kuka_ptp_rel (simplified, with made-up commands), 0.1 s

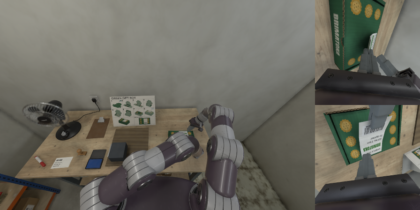R joints 19 57 20 63 29 52 -40, 530 -261 123, -1 41 -91, -1 91 41, 0. L joints -61 66 11 74 92 -41 -130, 451 -223 119, 74 1 -68, 67 2 74, 0. Torso joints 903. Base. Camera 26 -3 884, 73 1 -69, 1 -100 0

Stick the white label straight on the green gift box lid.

R: PTP_REL {A1 -0.57, A2 1.20, A3 0.32, A4 -0.64, A5 1.11, A6 -0.32, A7 -0.85}
L: PTP_REL {A1 -0.21, A2 1.13, A3 0.08, A4 -0.87, A5 -0.20, A6 -0.10, A7 0.50}
L: GRIP(0.4)
